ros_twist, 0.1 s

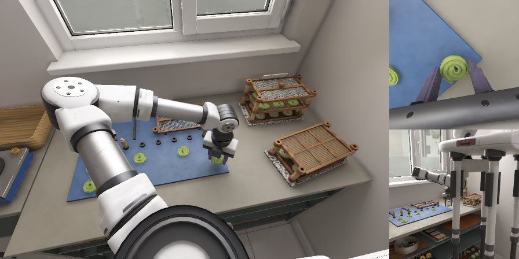R 565 -160 817, 0 0 -100, -55 -84 0, 46. Base. Head -10 50. Camera 246 -13 1402, 63 -11 -77, -18 -98 0

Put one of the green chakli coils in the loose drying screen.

twist: {linear: {x: -0.025, y: -0.219, z: 0.082}, angular: {x: 0.00, y: 0.00, z: 0.00}}
gripper: {position: 0.044}
cmd_vel: {linear: {x: 0.000, y: 0.000}, angular: {z: 0.00}}
head: {pan: 0.00, tilt: 0.00}
